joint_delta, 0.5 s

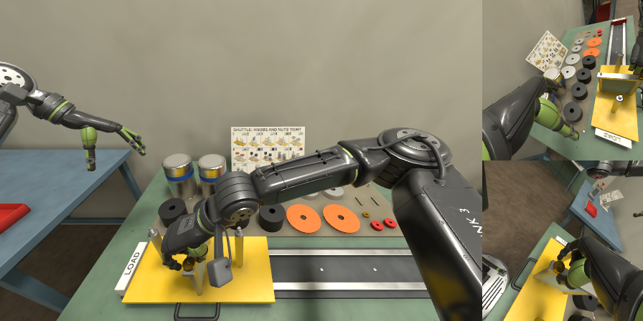R joints 104 14 -96 120 89 -44 19, 278 120 228, -1 3 -100, -1 100 3, 17, tips 7 24 124, 23 68 126, 6 45 69, -10 42 62, -21 41 56. L joints 85 59 -46 76 108 -101 -20, 474 337 373, -19 -15 -97, -64 77 0, 96, tips 15 12 123, 21 -106 124, 4 -106 125, -13 -107 122, -28 -104 102. Torso joints 396. Base. Head 0 34. Camera 111 3 617, 82 0 -57, 0 -100 0

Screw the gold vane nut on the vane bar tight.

R500500500500500500500483t502520498i501480496m500500499r500500500l500500500 B500500500 E501500
